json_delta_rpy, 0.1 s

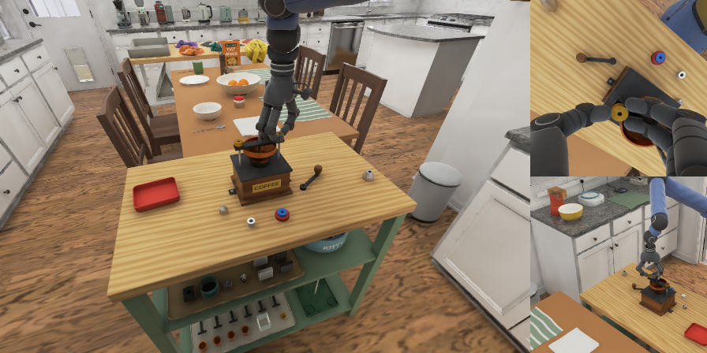R 781 -79 174, -1 0 -100, -75 66 0, 19, tips 0 -22 158, 15 19 159, -15 19 159. Base. Head -3 38. Camera 143 -8 526, 79 -3 -62, -4 -100 0

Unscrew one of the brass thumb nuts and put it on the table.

{"arm": {"grip": 0.11, "thumb": {"thumb_x": 0.0, "thumb_y": 2.7, "thumb_z": 0.1}, "index": {"index_x": 0.0, "index_y": -1.4, "index_z": 1.1}, "middle": {"middle_x": 0.0, "middle_y": -0.7, "middle_z": 1.2}}}
